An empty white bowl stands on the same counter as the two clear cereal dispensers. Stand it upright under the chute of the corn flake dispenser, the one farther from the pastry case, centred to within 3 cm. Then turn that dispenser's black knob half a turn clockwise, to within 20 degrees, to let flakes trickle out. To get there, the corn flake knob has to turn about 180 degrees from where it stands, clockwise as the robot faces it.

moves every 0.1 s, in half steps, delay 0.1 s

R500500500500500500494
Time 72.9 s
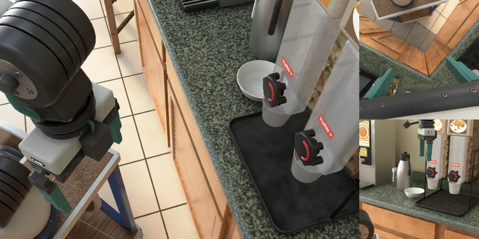C555 R469617310500600500547500588110

R509508516500500498500
R524520539499498494485
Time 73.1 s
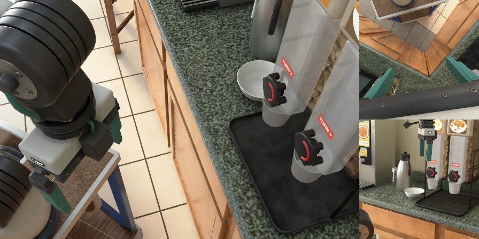C555 R469617310500600500547500588110

R536530561497498491500
R545538577498498489491
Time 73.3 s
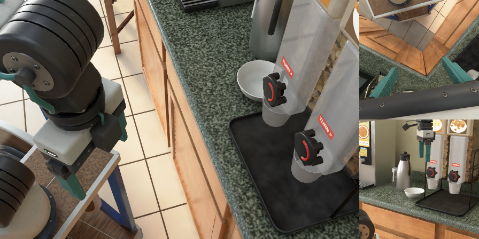C555 R473621318504600499547499589095

R552544584500498488500
R554546587502500488491
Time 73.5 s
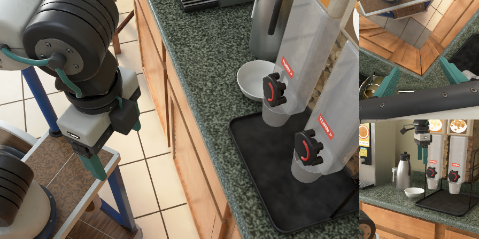C555 R479626327508600498546498589086

R552546588504502489500
R552546588506504489491
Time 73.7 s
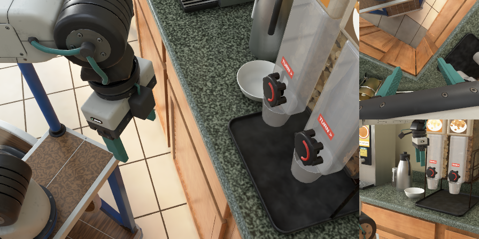C555 R485631337512599499546495589077

R552546588508504489500
R554548589508506491491
